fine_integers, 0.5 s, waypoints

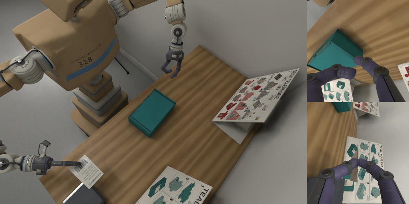R 417 -425 1004, 77 60 -20, 25 1 97, 0, tips 0 -6 145, 0 5 146. L 472 182 995, 25 -34 -91, 67 73 -9, 0, tips 0 0 146, 0 -11 109. Base. Camera 673 -370 1755, -21 42 -88, 80 59 8
41683,-42523,100381,10692,18407,16107,0,0,-617,14492,0,518,14611,47188,18229,99538,9711,25791,-3388,0,0,-11,14636,0,-1106,10852,0,0,0

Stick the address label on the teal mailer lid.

42909,-28356,100747,11051,18822,16303,0,0,624,13869,0,-1567,13465,47186,18226,99549,9809,25758,-3460,0,0,66,14617,0,-1165,10837,2,-4,2
